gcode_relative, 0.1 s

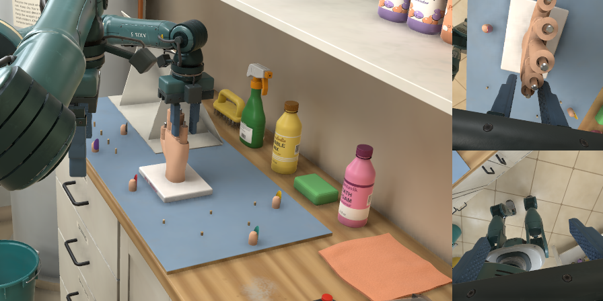R 252 -139 349, 0 0 -100, 0 -100 0, 110. L 434 354 165, 0 0 -100, 94 35 0, 31. Base. Camera 318 -960 735, 14 89 -42, 99 -12 7

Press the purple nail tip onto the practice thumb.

T2 G91 G1 X0.0 Y1.7 Z14.5 A0.0 B0.0 C0.8 S39.7
